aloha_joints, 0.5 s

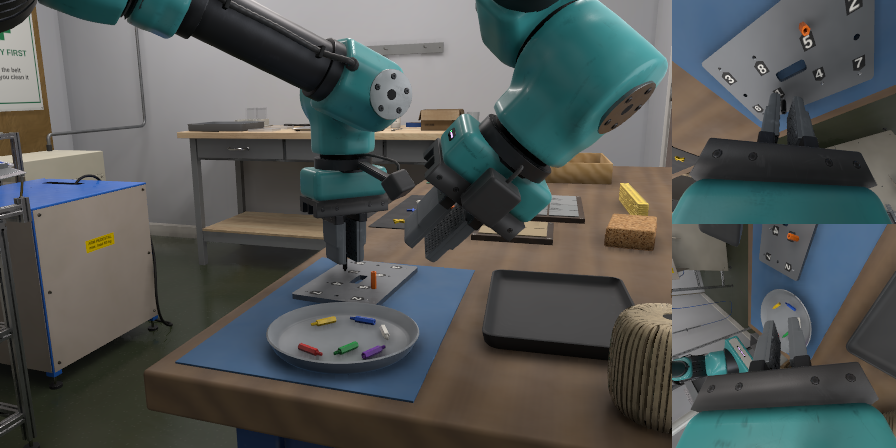R joints -7 51 71 26 65 138, 707 -92 95, -13 67 -73, 57 -55 -61, 14. L joints -15 66 56 -21 66 -91, 803 76 32, 0 0 -100, -89 45 0, 13. Camera 249 -349 224, 77 60 -22, 62 -79 -2
[-0.269, 1.153, 0.971, -0.373, 1.144, -1.595, 0.14, -0.114, 0.891, 1.240, 0.447, 1.141, 2.400, 0.15]

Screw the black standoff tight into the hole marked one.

[-0.268, 1.153, 0.972, -0.371, 1.142, -0.550, 0.14, -0.114, 0.891, 1.240, 0.447, 1.141, 2.400, 0.15]
